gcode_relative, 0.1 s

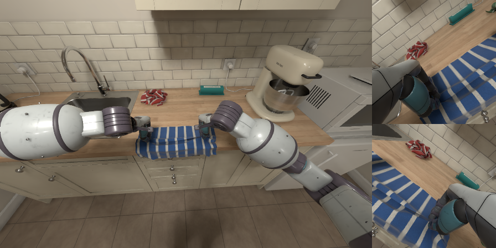R 606 -135 950, -1 0 -100, 100 9 -1, 0, tips 22 47 154, 30 66 155, 6 62 155. L 613 154 953, 1 0 -100, -100 8 -1, 0, tips 21 -42 151, 29 -56 152, 6 -56 153. Base. Head -5 45. Camera 195 -7 1449, 70 -6 -71, -9 -100 0

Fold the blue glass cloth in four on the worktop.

T1 G91 G1 X-0.9 Y-0.5 Z5.7 A-0.4 B0.4 C0.0 S0.0
T2 G91 G1 X-0.6 Y0.4 Z4.8
T2 M100 (thumb) -1.8 7.1 3.7
T2 M100 (index) 0.6 -9.4 3.4
T2 M100 (middle) 0.0 -4.5 2.4
